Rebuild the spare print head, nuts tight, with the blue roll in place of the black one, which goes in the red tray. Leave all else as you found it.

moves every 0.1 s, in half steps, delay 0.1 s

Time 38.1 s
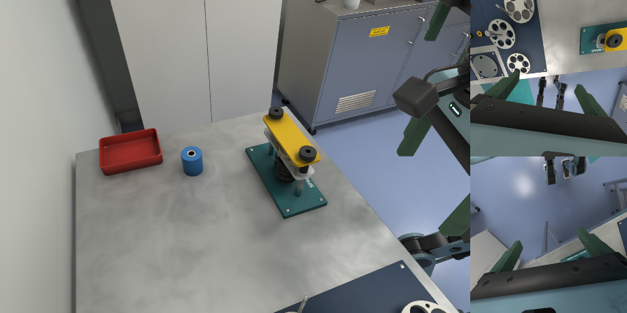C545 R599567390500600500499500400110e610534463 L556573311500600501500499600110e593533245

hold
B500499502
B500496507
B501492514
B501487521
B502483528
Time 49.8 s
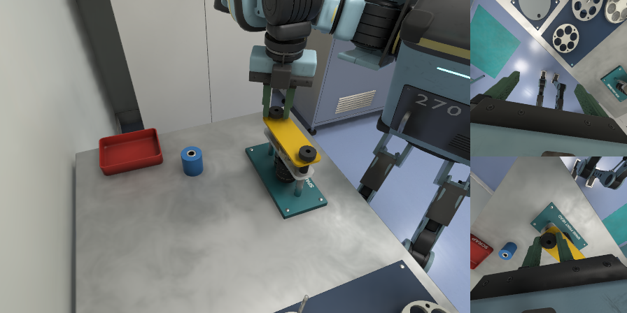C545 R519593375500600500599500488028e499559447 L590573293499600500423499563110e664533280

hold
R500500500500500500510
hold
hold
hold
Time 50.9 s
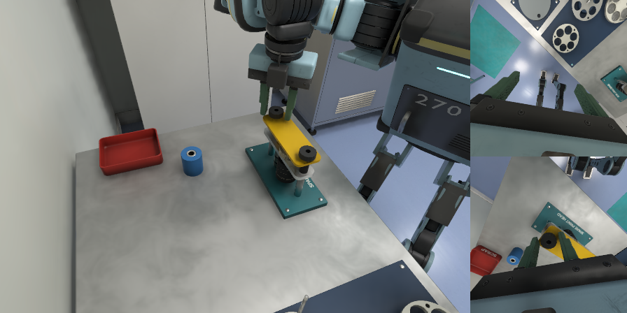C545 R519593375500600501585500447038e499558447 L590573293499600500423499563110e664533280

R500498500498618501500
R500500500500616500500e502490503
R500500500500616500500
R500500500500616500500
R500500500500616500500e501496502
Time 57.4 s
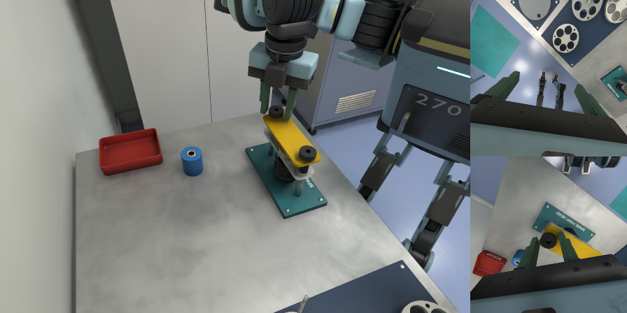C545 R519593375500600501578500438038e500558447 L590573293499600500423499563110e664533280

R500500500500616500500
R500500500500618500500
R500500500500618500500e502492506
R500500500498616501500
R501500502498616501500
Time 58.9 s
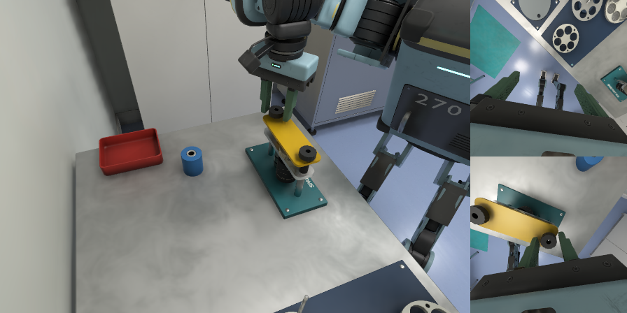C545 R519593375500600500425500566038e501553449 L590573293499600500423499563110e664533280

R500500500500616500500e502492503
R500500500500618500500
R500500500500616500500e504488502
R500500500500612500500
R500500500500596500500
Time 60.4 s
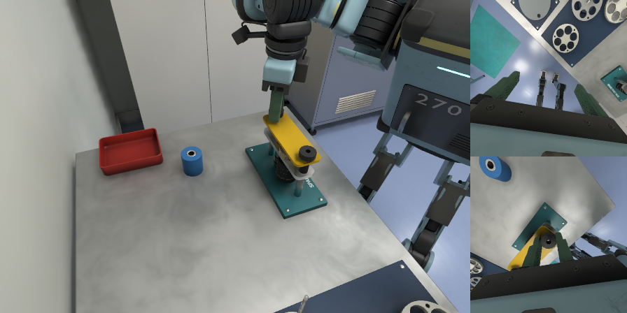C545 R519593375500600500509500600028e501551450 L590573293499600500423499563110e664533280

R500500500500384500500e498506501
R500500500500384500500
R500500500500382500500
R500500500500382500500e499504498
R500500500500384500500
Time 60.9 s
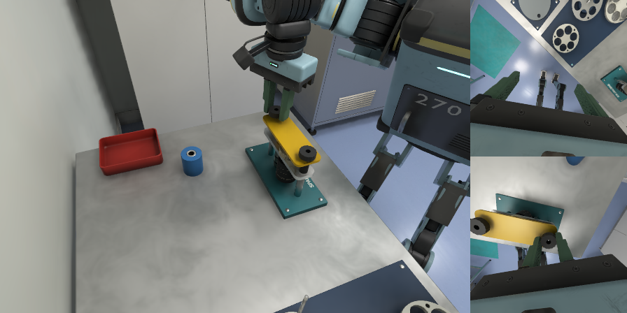C545 R519593375500600500415501553028e501553449 L590573293499600500423499563110e664533280

R500500500500384500500
R500500500500384500500
R500500500500382500500e499504498
R500500500500382500500
R500500500498384501500
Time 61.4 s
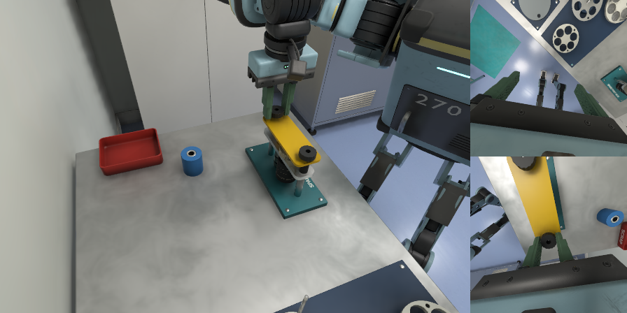C545 R519593375501600500410501457028e500554449 L590573293499600500423499563110e664533280

R500500500500384500500
R500500500500382500500e499502496
R500500500498382501500
R500500500500384500500
R500500500500384500500e499504498
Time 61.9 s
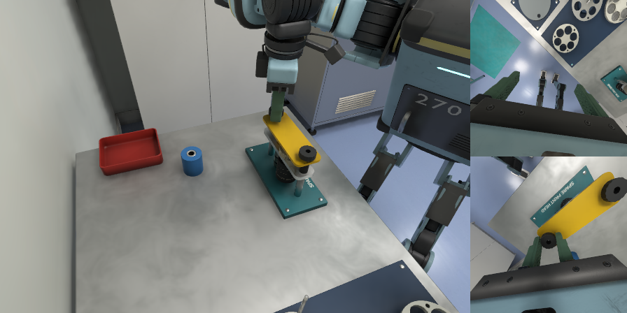C545 R519593375500600500497500400028e500556448 L590573293499600500423499563110e664533280

R500500500500382500500
R500500500500382500500
R500500500500382500500
R500500500500386500500e499506498
R500500500500406500500
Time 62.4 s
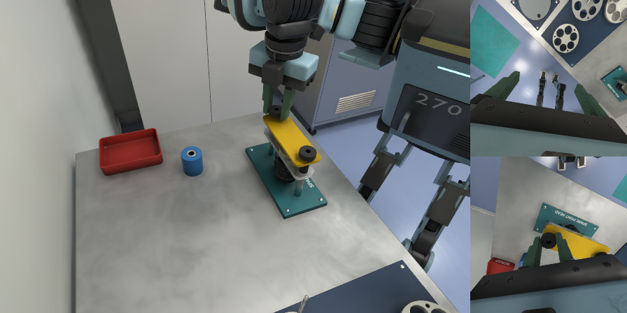C545 R519593375500600500592500461028e499559447 L590573293499600500423499563110e664533280

R500500500500430500500
R500500500500460500500
hold
hold
hold
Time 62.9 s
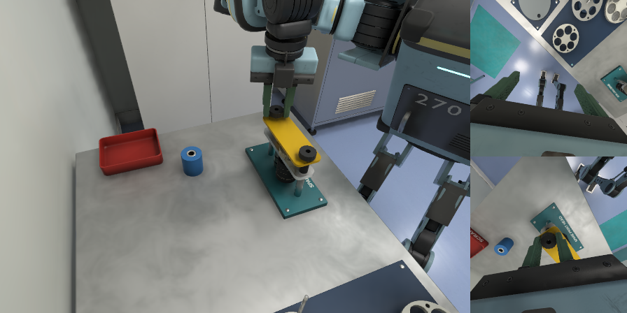C545 R519593375500600500600500494028e499560447 L590573293499600500423499563110e664533280

R500500500500500500511
hold
hold
hold
R500500500500514500500
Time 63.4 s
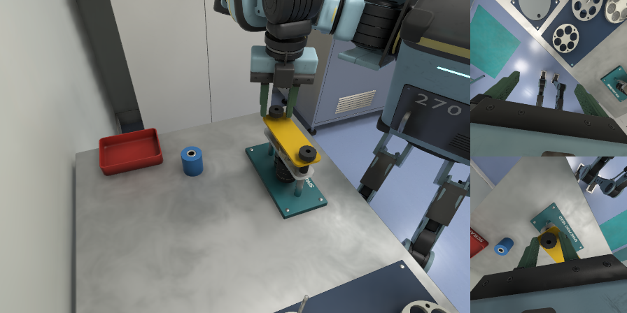C545 R519593375500600500600500494039e499560447 L590573293499600500423499563110e664533280

R500500500500540500500e502490503
R500500500500570500500
R500498500500598500500
R500500500500612500500
R500500500498616501500e502492503
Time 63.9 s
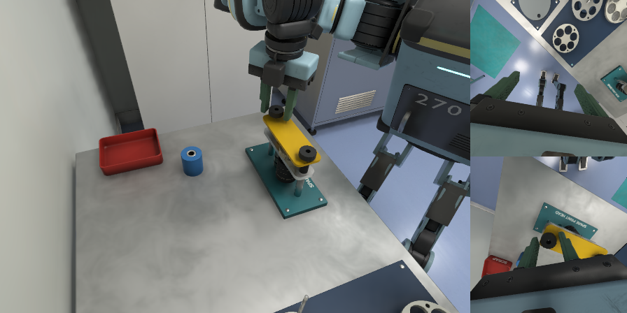C545 R519593375500600501571500430039e499558447 L590573293499600500423499563110e664533280

R500500500498616501500
R500500500499616498500
R500500500499618498500e503488505
R500500500500618500500
R501500502500616500500
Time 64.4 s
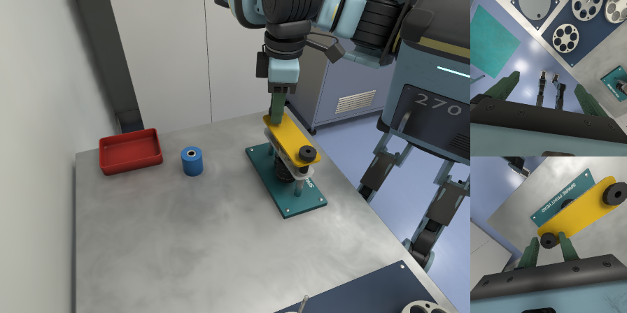C545 R519593375500600500469500405039e500556448 L590573293499600500423499563110e664533280

R501500502500616500500
R500500500500616500500e502490503
R499500498500616500500
R500500500500618500500
R500500500499618498500e504490502
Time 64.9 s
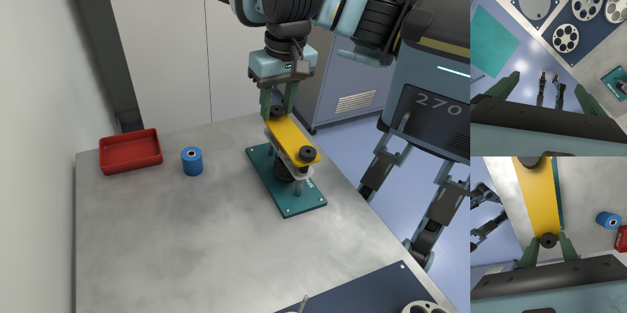C545 R519593375500600500401500484039e500554448 L590573293499600500423499563110e664533280

R500500500498616501500
R500500500500616500500
R500500500500616500500
R500500500500616500500e503490501
R500500500500616500500
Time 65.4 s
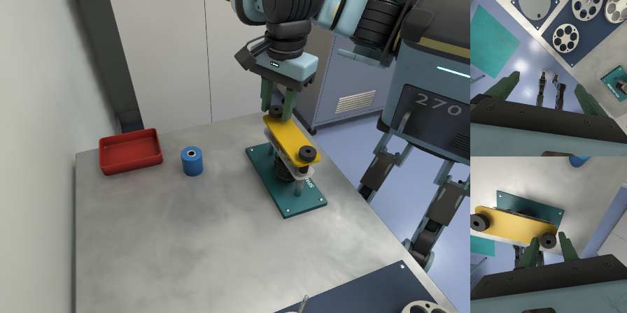C545 R519593375500600500441500581039e501552449 L590573293499600500423499563110e664533280

R500500500500618500500
R500500500500618500500e502492503
R500500500500616500500
R500500500500604500500e504488502
R500500500500584500500
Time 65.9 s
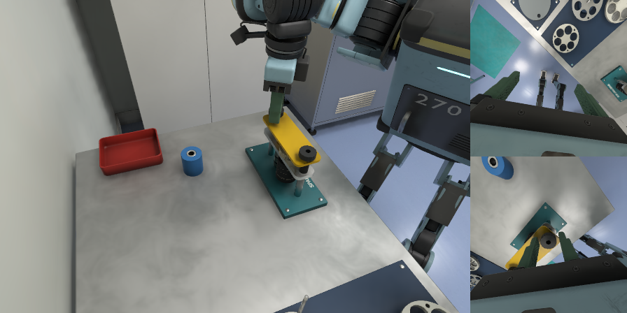C545 R519593375500600500543500591039e502550450 L590573293499600500423499563110e664533280

R500500500500556500461
R500500500
hold
R500500500500500500500
R500500500500486500500
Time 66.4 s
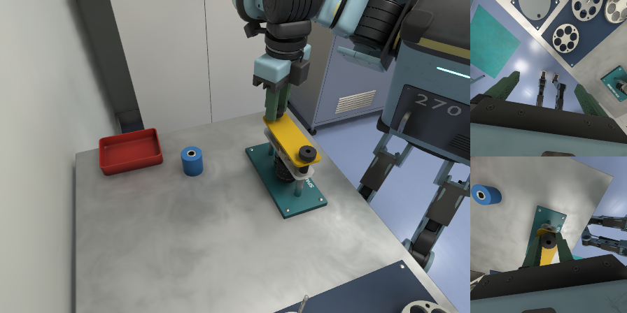C545 R519593375500600500564500577028e502549450 L590573293499600500423499563110e664533280

R500500500500460500500
R500500500500430500500
R500500500500402500500e498504501
R500500500500388500500
R500500500500384500500
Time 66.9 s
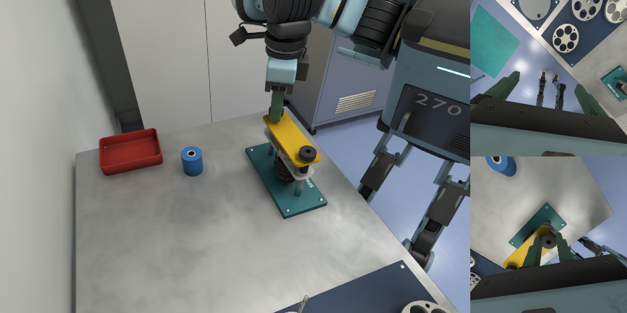C545 R519593375500600500497500600028e501551449 L590573293499600500423499563110e664533280

R500500500500384500500e499506498
R500500500500384500500
R500500500500384500500
R500500500500384500500e499504498
R500500500500382500500
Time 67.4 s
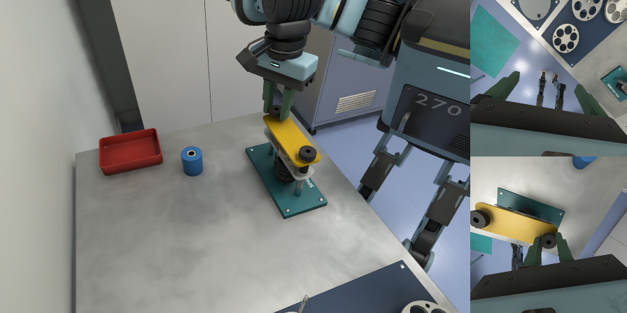C545 R519593375500600500410500544028e501553449 L590573293499600500423499563110e664533280

R500500500500382500500
R501500502500382500500
R500500500500382500500e499504498
R500500500500382500500
R500498500498384501500
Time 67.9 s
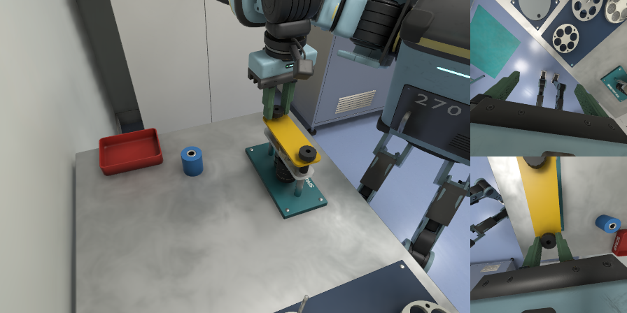C545 R519593375501600500421501439028e500555448 L590573293499600500423499563110e664533280

R500498500500384500500e499502498
R500498500500382500500
R500498500498382501500
R500498500500384500500
R500498500500384500500e499504498
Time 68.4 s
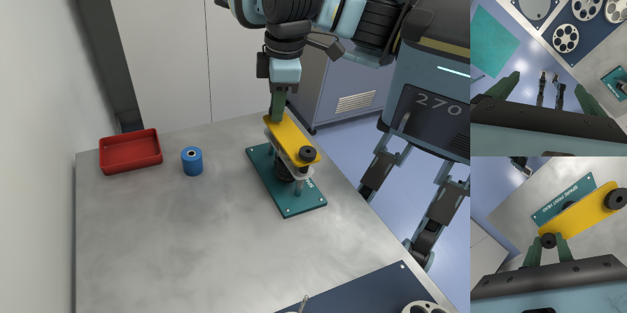C545 R519593375501600501519500402028e500557447 L590573293499600500423499563110e664533280

R500498500498384501500
R500498500500384500500
R500498500500382500500e499504498
R500498500498394501500
R500498500500416500500
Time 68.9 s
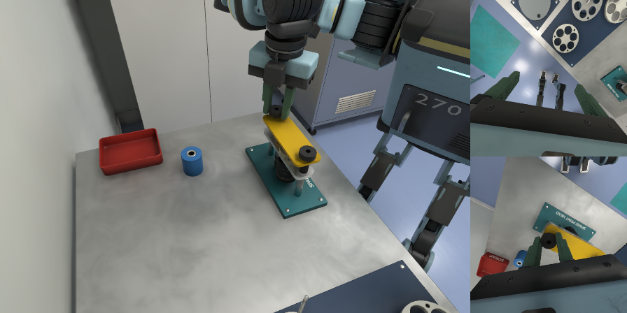C545 R519593375500600500595500469028e499559447 L590573293499600500423499563110e664532280

R500498500500444500500
hold
R500500500500494500500
hold
hold
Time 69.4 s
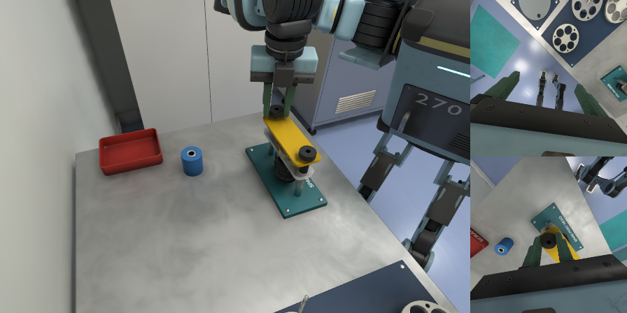C545 R519593375500600500600500494028e499559447 L590573293499600500423499563110e664533280

R500500500500502500511
hold
R500500500500500500500
hold
R500500500500514500500
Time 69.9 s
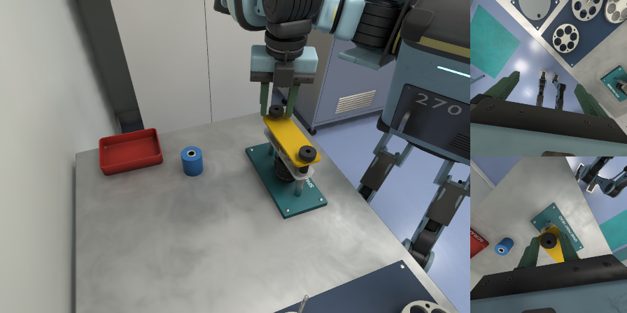C545 R519592375500600500600500494039e499559447 L590573293499600500423499563110e664533280

R500500500500540500500
R500500500500570500500e502490503
R500500500500596500500
R500498500500612500500
R500500500500616500500
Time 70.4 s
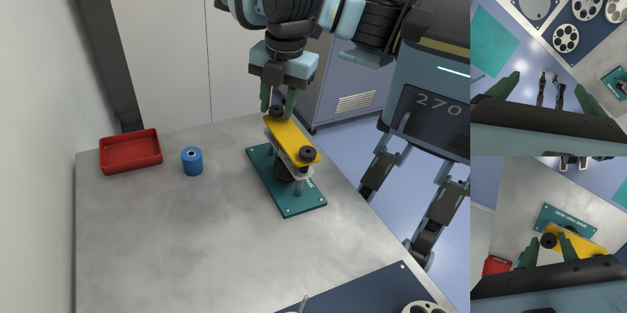C545 R519592375500600500579500439039e499558447 L590573293499600500423499563110e664533280

R500500500500616500500e502490503
R500500500500618500500
R500500500498618501500
R500502500500616500500e502492503
R500500500499618498500
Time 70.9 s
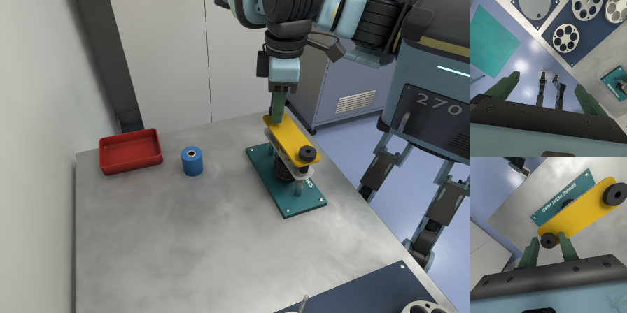C545 R519593375500600501470501405039e500556448 L590573293499600500423499563110e664533280

R502498499500618500500
R500500500500616500500e502492503
R500500500500616500500
R500500500500616500500
R500500500500616500500e502492506
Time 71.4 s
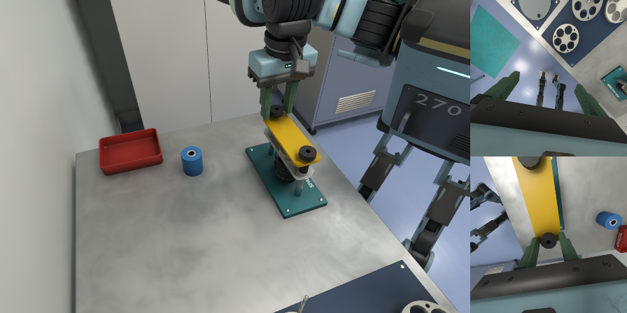C545 R519592375501600500401501484039e500554448 L590573293499600500423499563110e664533280

R500500500498616501500
R500500500498618501500e503490505
R500500500500616500500
R500500500500616500500
R500500500500618500500e503490501
